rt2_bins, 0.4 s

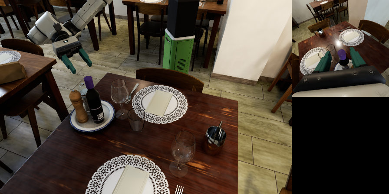R 546 520 300, -44 74 -51, 86 51 0, 60. Camera 449 1183 694, -18 -72 -67, -97 24 -1

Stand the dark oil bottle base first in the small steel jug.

0 131 128 126 129 129 126 92
